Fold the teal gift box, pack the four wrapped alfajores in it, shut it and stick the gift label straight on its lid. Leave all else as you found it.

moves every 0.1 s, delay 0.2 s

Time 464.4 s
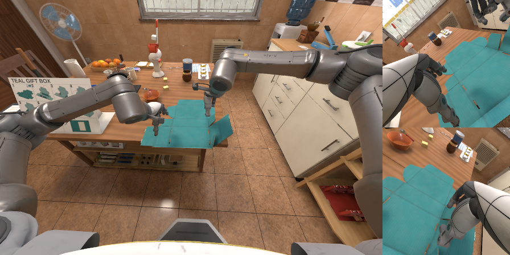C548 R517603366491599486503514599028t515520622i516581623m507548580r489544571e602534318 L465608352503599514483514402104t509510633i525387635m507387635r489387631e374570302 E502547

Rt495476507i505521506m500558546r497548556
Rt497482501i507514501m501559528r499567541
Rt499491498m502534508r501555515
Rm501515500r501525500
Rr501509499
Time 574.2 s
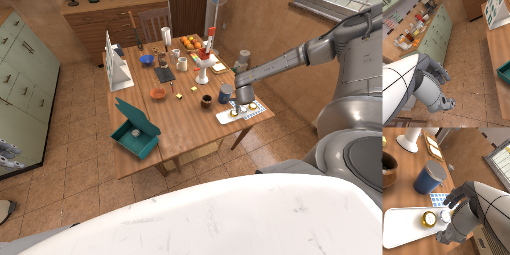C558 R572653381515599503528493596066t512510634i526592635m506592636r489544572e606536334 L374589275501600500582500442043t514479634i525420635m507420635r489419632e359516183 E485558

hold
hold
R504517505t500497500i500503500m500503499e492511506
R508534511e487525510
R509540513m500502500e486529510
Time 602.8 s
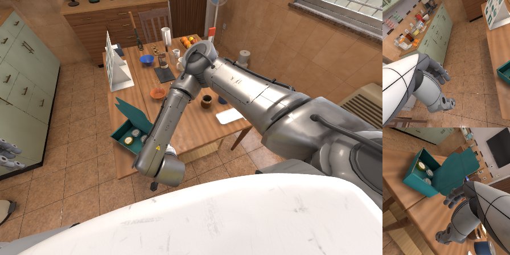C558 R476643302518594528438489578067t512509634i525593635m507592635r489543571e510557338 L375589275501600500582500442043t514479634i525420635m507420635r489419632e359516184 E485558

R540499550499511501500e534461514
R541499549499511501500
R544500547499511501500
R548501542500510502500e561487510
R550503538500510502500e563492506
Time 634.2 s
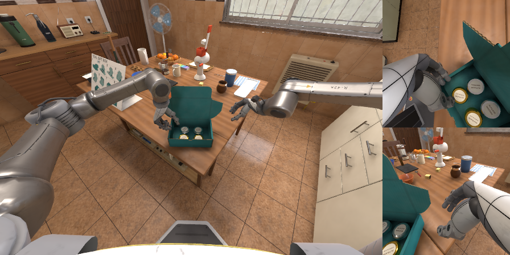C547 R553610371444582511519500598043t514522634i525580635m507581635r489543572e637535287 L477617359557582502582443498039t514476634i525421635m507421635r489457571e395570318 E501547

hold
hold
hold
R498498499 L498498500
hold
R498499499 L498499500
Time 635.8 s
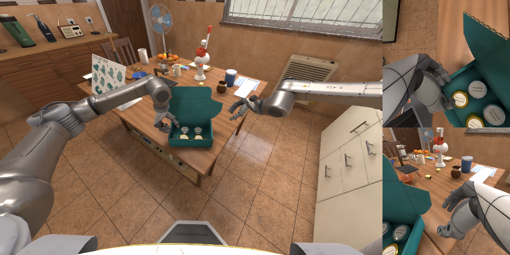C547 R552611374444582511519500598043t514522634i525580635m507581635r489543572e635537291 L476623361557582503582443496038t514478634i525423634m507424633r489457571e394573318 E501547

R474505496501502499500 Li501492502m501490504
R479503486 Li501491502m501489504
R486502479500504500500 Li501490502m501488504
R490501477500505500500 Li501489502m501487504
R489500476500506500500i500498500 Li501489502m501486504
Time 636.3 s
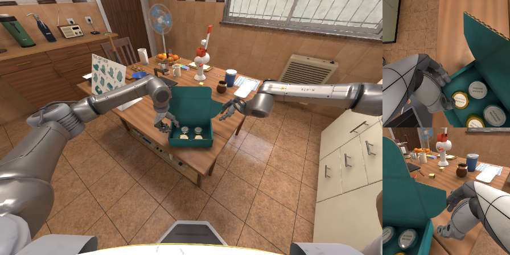C547 R541616378444582512521500598043t514522634i525580635m507581635r489543572e629544300 L476623360557582503582443496037t514478634i525425634m506425633r489457571e394572317 E501547

R485499477500506500500e495506506 Li501488501m501485504
R480498481500507500500i500495500 Lm501485504
R477495485500507500500i500494500 Li502488501m501485504
R475493490499506500500i501494499 Li502488501m501485504
R474492495499506499500i501494499 Li502487501m501484504
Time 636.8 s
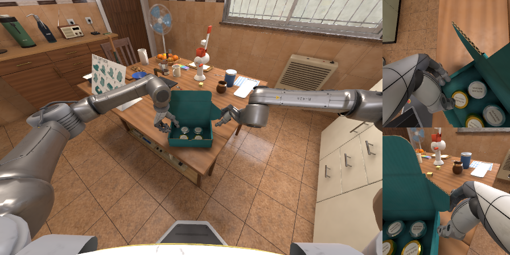C547 R533616367446582519533500594045t514521634i525584636m507581635r489543572e628548301 L475623361557582502582444496040t514478634i525422635m507423634r489457571e394572318 E501547

R474491500500506499500i501494499 Lm501484504
R474492504500505500500 Lm501484504
R474494509500506500500i500495500
R479495509500505500500 Li502488501
R502496497500498500500i500499500 Lm501484504
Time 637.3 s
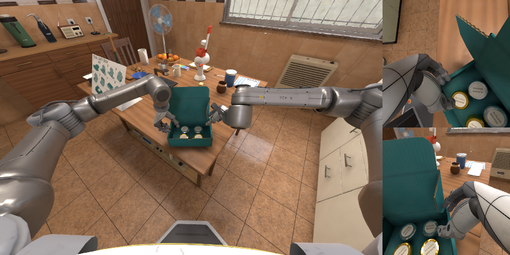C547 R521612365448582526544500590042t514521634i526579635m507581635r489543572e618551310 L475623361556583502583444496042t514478634i526420635m507421635r489457571e394572318 E501547

R527496484500490499500i500502500
R542493480500486500500i500503500 Li502486501m501482504
R544490483499485500500i500503500e547474454
R543487486499485500500i500503500e541470452 Lm501481504
R540486489500487500500e532472455
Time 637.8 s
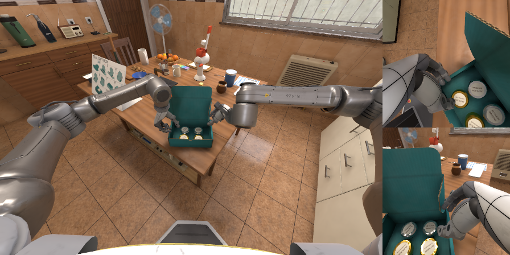C547 R524610363448582523540499592041t514521634i525576635m507581635r489543572e625547305 L476623361557582502582443496041t514479634i526421635m507422635r489457571e395572318 E501547

R525490494500492500500e519483471 Li502486501m501481504
R509495499 Lm501480504
Li501486501m501480504
hold
hold
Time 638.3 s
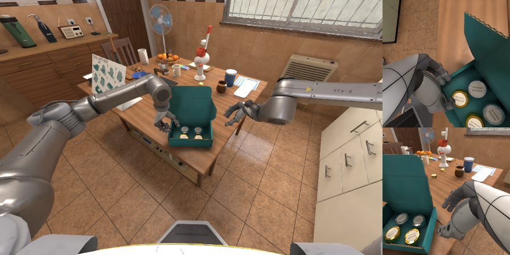C547 R542604357444582513521499598043t514521634i525580635m507581635r489543572e637536288 L476622361557582502582444496042t514479634i526420635m507421635r489457571e394572318 E501547

Lm501479504
Li502485500
R498500501
hold
Li502486501m502479504
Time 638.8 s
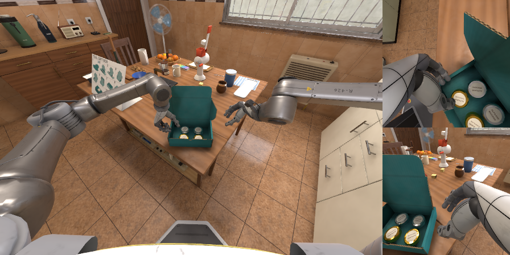C547 R542604357444582512521500598043t514521634i525580635m507581635r489543572e638536287 L476622361557582502582444496042t514479634i525420635m507421635r489457571e394572318 E501547

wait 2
R489502501488515502500 L499499499m501478504
R479504503477531504500 L499488499501501499500
R473505503473536504500 L494482501503504499500
R474504501473536504500e459502544 L490478503507509499500i499505500m500492500
R477503499475533503500 L484480505513517500500i498512499m500508498
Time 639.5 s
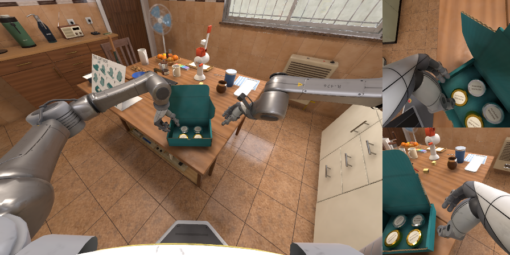C547 R538606358444582511541517590043t514521634i525580635m507581635r489543572e632537295 L476619360556583502583444496054t514479634i527408636m508409639r489457571e394570318 E501547

R479502499477531503500 L477484507519525501500i499511499m499517497
R480503500479529503500 L470489511524532502500i499506499m499516497
R481505500480527503500 L466492514527536502500
R484507500482524502500 L464494515528537502500i500501500m500504499
R487510500485520502500 L463495515529538502500
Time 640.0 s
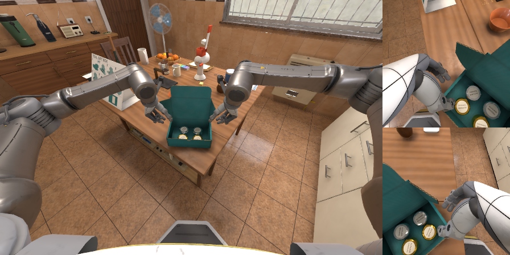C547 R527608358443582508579551535043t514521634i525580635m507581635r489543572e613540312 L466611364556583504573452452045t514479634i526419635m507416636r489457571e381563310 E501547

R492518500490512502500 L464498514529538501500
R497522499496505501500 L467500513527535501500
R500515499 L478500509518521500500
hold
hold
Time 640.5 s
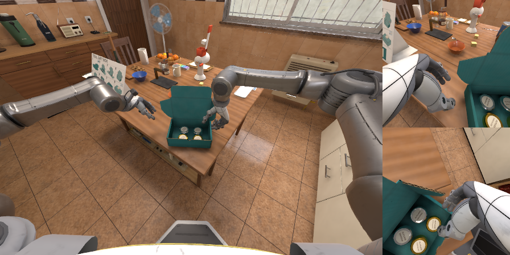C547 R522615358443582506582557498043t514521634i525580635m507581635r489543572e605547319 L448610372556583506520494402043t514478634i526420635m507420635r489457571e360560286 E501547

hold
L500500499500500500500
hold
R502499498
hold
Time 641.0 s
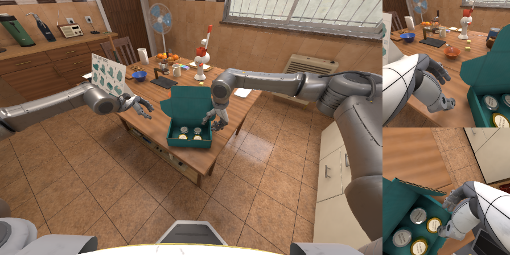C547 R522617359443582506582557498043t514521634i525580635m507581635r489543572e604548319 L446610374557582507514500401043t514478634i526420635m507420635r489457571e358561283 E501547

hold
hold
R498508497500501500500
R495516495500502500500
R496517496
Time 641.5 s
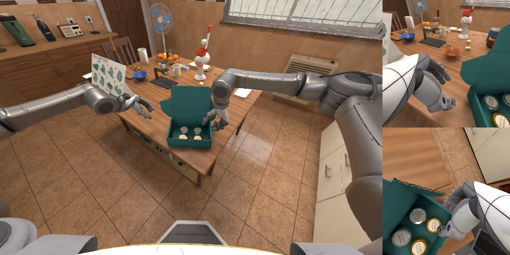C547 R522617358443582506582557499043t514521634i525580635m507581635r489543572e605547318 L445610374557582507514499401043t514478634i526420635m507420635r489457571e358561283 E501547

R499512498500501500500 L502499501
R501508499 L505503511
R500508499i500503501m500503502 L510509522501501500500
Rm500505503 L517511524
Ri501506502m500507503 L522510519501501500500
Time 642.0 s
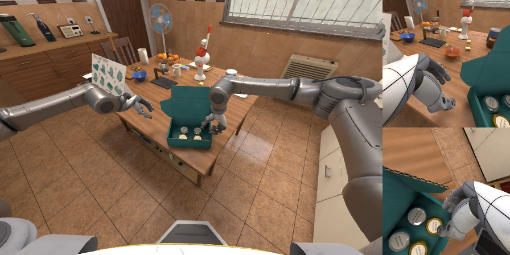C547 R521623358444582508582557497040t514521634i525577634m507577633r489543572e603551320 L446610375557582508514500401043t514478634i526420635m507420635r489457571e360562285 E501547

Ri501508502m500509504 L525507507
Ri501509502m500510504 L525505494
Ri501511502m500511504 L519502484500498500500
Ri502511501m500512504 L511501479500496500500
Ri502512501m500513504 L506501477500495501500
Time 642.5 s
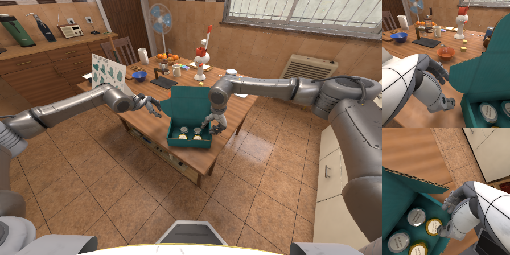C547 R521623358444583508583556497037t514521634i525575635m507575634r489543572e603551320 L456615383557582507512500401043t514478634i526420635m507420635r489457571e367568295 E501547

Ri502512501m500513504 L507500477500495501500
Ri502513501m500514504 L511499478500495500500i500503500
Rm500514504 L515498479499494500500i500505500
Ri502513501m500514504 L519497482499494500500i500506500
Ri502513501m500514504 L521495486500494500500i500507499
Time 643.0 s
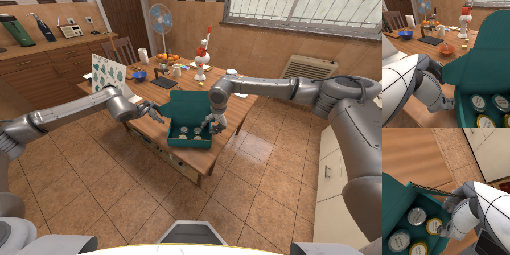C547 R521622358444583507583556497040t514521634i525577635m507577634r489543572e603551320 L462616372556582513521501402045t514478634i526416636m507420635r489457571e366570292 E501547

Ri502513501m500514504 L523492492500494500500
Rm500515504 L524491496500495500500i500506499
Ri502513501 L524492500500495501500i500506499
Ri502513501m500514504 L524492503500495501500
L525494506500495500500
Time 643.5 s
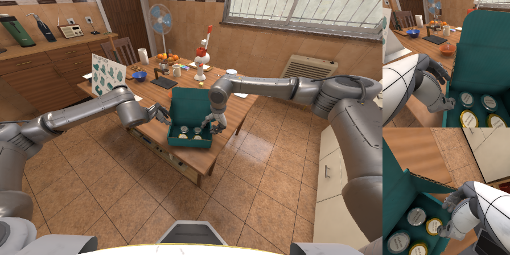C547 R521622358445583507583556497042t514521634i525579635m507579634r489543572e603550320 L472613366555581520533501406043t514478634i525419635m507420635r489457571e372575298 E501547

Ri502514501m500515505 L520496506500496500500i500501500
L497496497500502501500i500499501
Ri503514501 L472495487499510501500i501498501
Ri503515501m500517504 L458493484500514500500i501497501
L455490486500514499500i501497500
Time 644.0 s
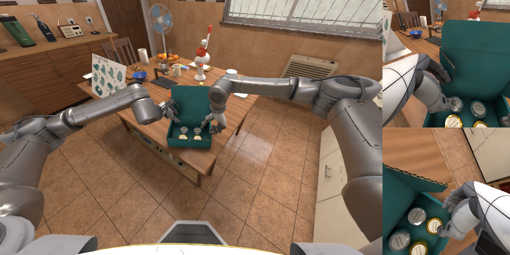C547 R520622358444583507583556497041t514521634i525579635m507578635r489543572e602550320 L479610367553582523539501408040t514478634i525424635m507420635r489457571e379576305 E501547

Rm500518504 L455487490499514500500
Ri502515501 L459486493499514500500i500498500
L474490497500509499500
Rm500518503
Rm500518503 L500499501
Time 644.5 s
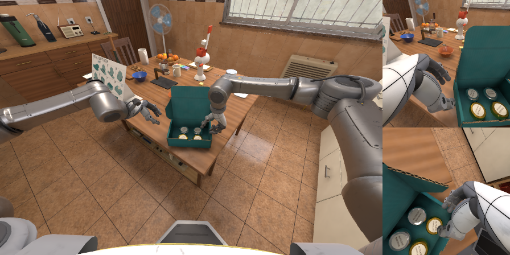C547 R521622358444583507583556497042t514521634i526580635m507579636r489543572e603551320 L457605360556582509515500401042t514479634i526420635m507420635r489457571e359560284 E501547

hold
hold
hold
Rm500519503 L501500501
hold
hold
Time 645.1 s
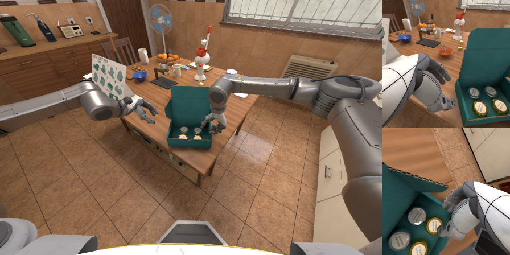C547 R521622358444583507583556497042t514521634i526580636m507579636r489543572e603551320 L454604360557582507512501401043t514478634i526420636m507420635r489457571e357559282 E501547

Rm500519502 L502500500
hold
hold
hold
Ri502514500
hold
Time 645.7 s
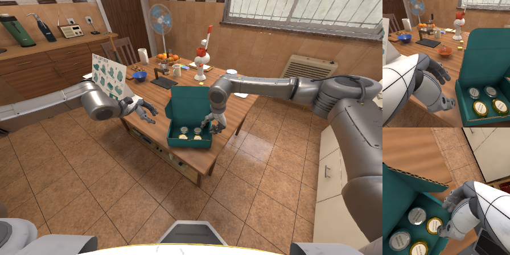C547 R521622358444583508583556497043t514521634i526581636m507580635r489543572e603551320 L455604361557582507512501401043t514478634i526420636m507420635r489457571e357559282 E501547

R502510498500500503500m500519503 L503491503501500503500t500498500i500503500m500503500
R503510498500500507500 L508471511502502509500t501496501i500505500m500505500
R504510498500500510500 L514454518503503514500
R505510498500500511500i502513501 L517447521504503516500t500498500
R504510498500500511500 L518449521504503516500t500499500
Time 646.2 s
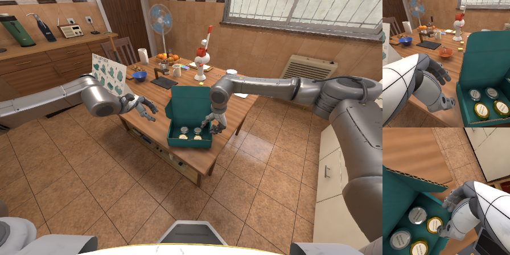C547 R521622358442581508581559497043t514521634i526581635m507580635r489543572e605551319 L456599363553585508511503401038t514477634i526423636m507423635r489457571e360556285 E501547

R503509498501500510500 L521454520504502515500t500499500
R503509498501501509500 L528462520504502515500t500499500
R502510498500501507500 L535470519503503514500
R501510498500500505500m500520504 L542478518503503513500
Ri501513501m500521504 L548487517504502513500
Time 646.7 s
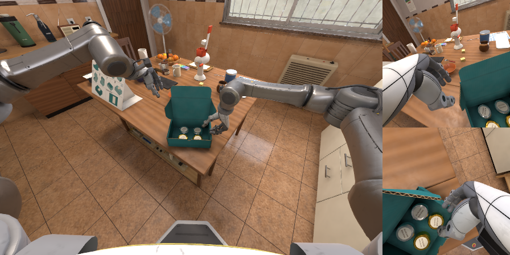C547 R522621358430570508571571497043t514521634i526581635m507579635r489543572e613555314 L465574374528595512504511401033t514474634i526425636m507425635r489457571e374543305 E501547

R499510498500500502500 L552493516504502512500
L552497515503502511500
R499510498m500522504 L544503512503501509500
L526513507503501505500
Rm500523504 L510522503
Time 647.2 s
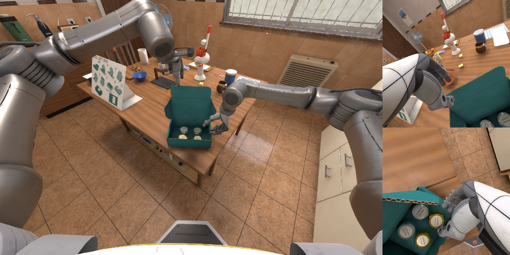C547 R522621358427568509568573497042t514521634i526580636m507579635r489543572e614556313 L486568382508599515496516401033t515474634i526425636m507425635r489457571e402535324 E501547

L500527501501500500500
Ri502514500 L499524500
Rm501524503 L500513500
hold
hold
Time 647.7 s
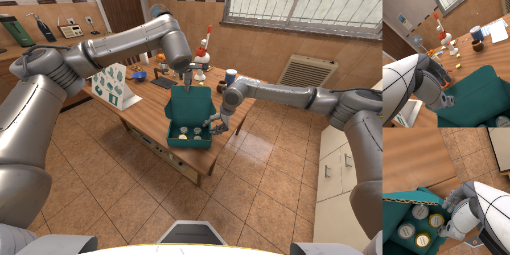C547 R522621358427568509568573498042t514521634i525580636m507579635r489543572e614556313 L495577385501598518494518402033t515474634i526425636m507425635r489457571e409538327 E501547

Rm500525503
hold
hold
Rm500526503 L499500500
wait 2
Lt500498500i500502500m500501500
Rm500526503 Lt501495500i500505500m500505500
Rm500527503 Lt501495500i500506500m500505500
Ri501512501 Lt501495500i500506500m500505500
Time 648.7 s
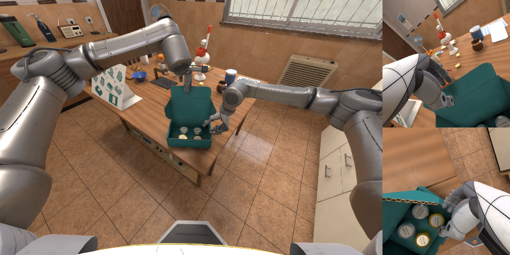C547 R522621358427568508568573498042t514521634i526581635m507579635r489543572e614556313 L495579385501598518494518402032t515473634i526425636m507425635r489457571e409539327 E501547

Lt501496500i500506500m500505500
Lt501496500i500506500m500505500
Lt501496500i500506500m500505500
Rm501527503 Lt501496500i500506500m500505500
Lt501496500i500506500m500505500
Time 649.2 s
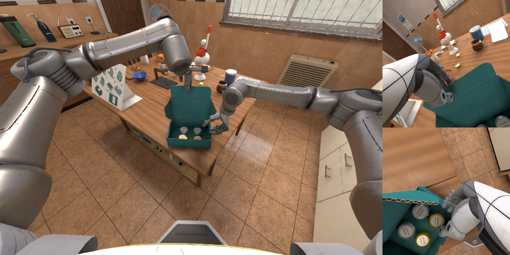C547 R522621358427568508568573498043t514521634i526581636m507579635r489543572e614556313 L495579385501598518494518402017t516466634i526434636m507433636r489457571e409539327 E501547

Rm501528503 Lt501496500i499506500m500506500
Lt501496500i499505500m500506500
Ri501511500 Lt501496500m500505499
Lt500496498i499505498m500502498
L500501500t502482493i497511495m499507495r500500498
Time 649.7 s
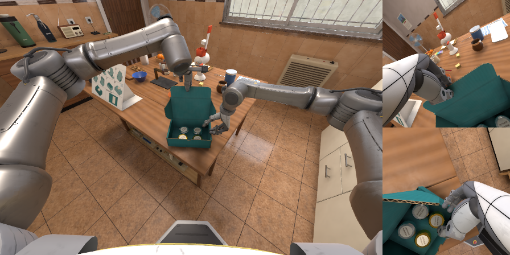C547 R522621358427568509568573497043t514521634i526581636m507579635r489543572e614556313 L495579385501598518494518402002t517460634i526443636m507441636r489457571e409539327 E501547

Lt504469485i496516492m498513492r500500497
Ri501511501 Lt504465482i495518491m498514492r500500497
Rm501529503 Lt504466483r500500497
Lt504467483r500500497
Ri501510501 Lt504467484r500500497
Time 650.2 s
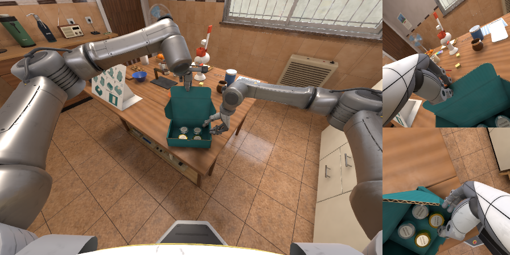C547 R522621358427568508568573497043t514521634i526581635m507579635r489543572e614556313 L495579385501598518494518402000t517458634i527445635m506444634r489457569e409539327 E501547

Lt504467484r500500497
Lt504467483r500499497
Lt504467483m496513493r500499497
Rm501529502 Lt504467483
Ri501509501m501530502 Lt504467483r500499498
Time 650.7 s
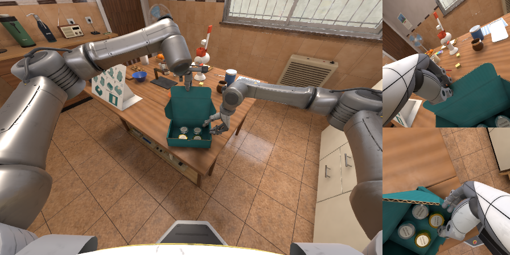C547 R522621358427568509568573497043t514521634i526581636m507579635r489543572e614556313 L495579385501598518495518402000t517458634i528445635m509445634r489456564e409539327 E501547

Lt505467483
Lt505467483r500498499
Lt505467483
Lt505467483
Lt505467483i493518491
Ri500508500 L499501493508500500500t505467483
L499504483518500499500t505467483
L498507478523500499500t505467483i496519491m496514492
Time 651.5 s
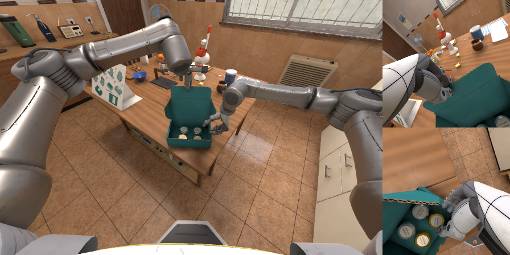C547 R522621358427568509568573497043t514521634i526581636m507579635r489543572e614556313 L495579385501598519495519402000t517457633i525445636m509444634r489453560e409539327 E501547

Rm501531502 L498510479524500499500t505468484
L499512483520500499500t505468484
L499514488516500499500t505469484e499521501
Ri500507501 L502516491513500499500t505469484m497516491e507502503
Ri500506501 L504519491512501499500t504469484i494519491m497516491e527454505
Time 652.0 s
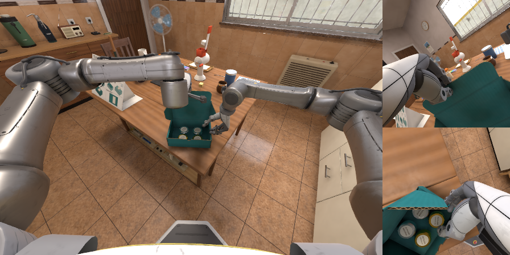C547 R522621359427568509568573498043t514521634i526582635m507580635r489543572e614556313 L495580377503583556495556417000t518456633i526444636m508443635r489453560e405542326 E501547

L504520492511501500500t503470485e554415503
Ri500505501m500529502 L503520495510500501500t503472485e579413498
L501518497510499501500t503472485e588436494
R500511499i500504500 L499512498510499501500t503470485e579464493
Rm500529503 L499507499506499501500t504469484e549485495
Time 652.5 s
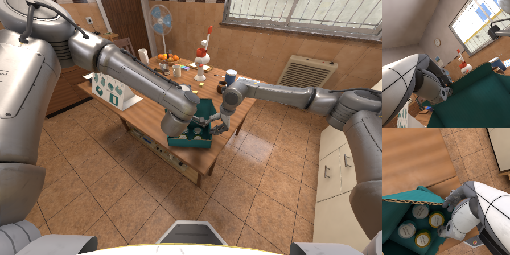C547 R522621359427568509568573498043t514521634i525581636m507580635r489543572e614556314 L495586373506567574496574433000t518455632i527442636m507442635r489453560e424515327 E501547

Ri501505501 Lt504469484e520497498
Lt504468484
Lt504468484
L500504500t503476489i495515494m499512494
Ri502505500 L500507497t501491497i498505498m500504498e507503501
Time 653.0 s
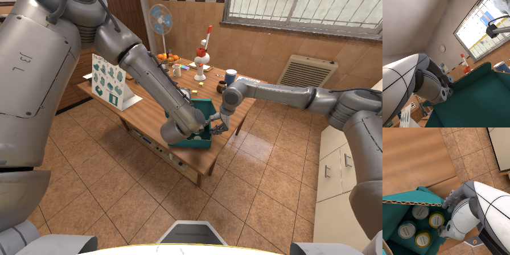C547 R522621358427568509568573497043t514521634i525580636m507579635r489543572e614556313 L495587372505560580496580440000t518456633i527442636m507442635r489453560e445505324 E501547

L500510494t500501500i501500500m499500500e512504501
L500512494i501500500m499500500e515505501
L501513495i500500499m500500499e516505501
Rm501530503 L500514496t500499499i499500499m500500499e515508502
L500515496t500501499i499498499m500498499e514509502
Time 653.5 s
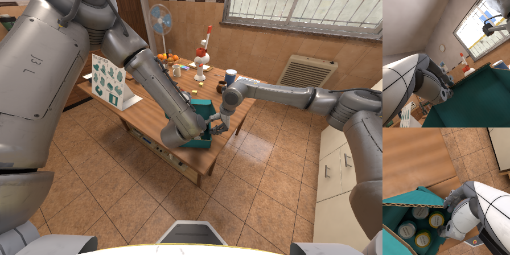C547 R522621358427568509568574497042t514521634i526580636m507579635r489543572e614556313 L494590370505561579496579439002t517459634i528440637m506441635r489453560e449506324 E501547

Ri500505500 L500515497t499505499i500494499m500495500r500501503e514509502
L500515499t499509500i498489499m500492500r500501506e514509501
L500514500t498513500i498487498m500489500r500501506e514508501
L500513501t498512500i497486497m500488499r500501506e513508501
L500513501t499507501i499494500m501491499r500502504e512508501
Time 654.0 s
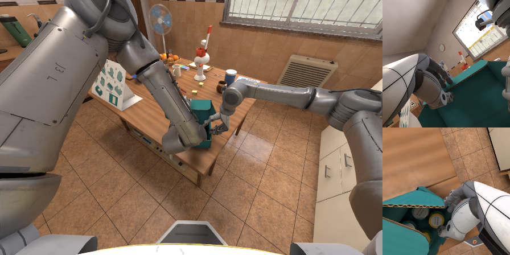C547 R522621358427568508568574497042t514521634i526580635m507579635r489543572e614556313 L494596367505561579496579439019t516466633i527432636m507431635r489454564e457509325 E501547

L499513501t500502500i500500501r500502503e512509500
L499512502t500499501i501503502m501501500r500501502e508509501
L500512503t500499500i501505501m500503500
L500511503i501507500m499505500
L499507502498500500500i500508499m499505501
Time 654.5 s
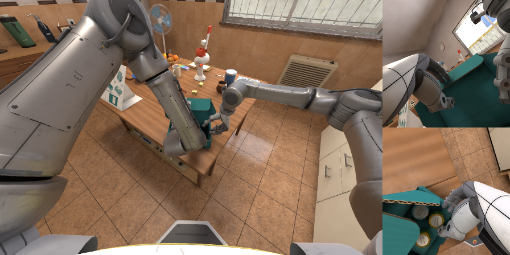C547 R521621358427568508568574497043t514521634i526581635m507579635r489543572e614556313 L494603368505561579496579439043t514476634i525417636m508416635r489457571e463513325 E501547

L497487496488500501500i499508499
L493467490477500502500i499507499e457439480
Ri500505501 L486459492472501502500m500501500e437427470
L479462499471503502500
R498510498500500501500 L474467504472505501500i500499500
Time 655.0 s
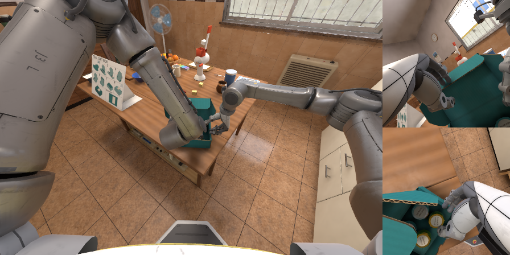C547 R521621358427568508568574497042t514521634i526580635m506579635r489543572e613556313 L493599366504573569495569427037t514476634i526425635m507422636r489457571e455502321 E501547

R499510498 L469472505473506500500i500497500e433463460
L461479506476508498500i500497500e424485467
Rm501531503 L455485507480510496500i500498500e424501472
L457491507485509495500i500499500e441507478
L464494506488508495500e457509483
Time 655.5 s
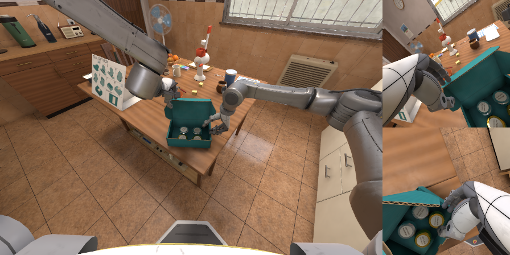C547 R521621358426567508567574497042t514521634i526580635m507579635r489543572e614556313 L476584365507597523485524404037t514476634i526423635m507422635r489457571e419479302 E501547

Rm501531502 L469496506490507496500e457517488
L478496506493505497500e465519493
L488499503
hold
hold
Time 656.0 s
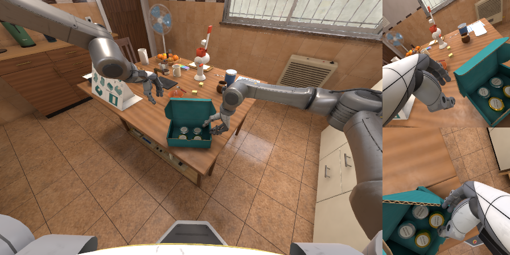C547 R522621358427568508568573497042t514521634i526580636m507579635r489543572e615556313 L461581367515599504474508404037t514476634i526423635m507422635r489457571e395484293 E501547

hold
hold
Le496506502
Le485517504
Le477527505
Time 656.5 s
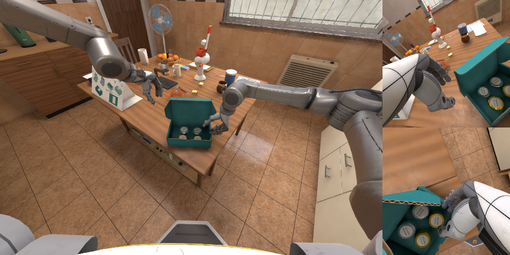C547 R522621358427568508568574497043t514521634i526580636m507579635r489543572e614556313 L461581367515599503474507404037t514476634i526423635m507422635r489457571e393485293 E501547

L500501500e475532505
Le476534505
Ri500504500 Le478534505
Le481533505
Le484533505
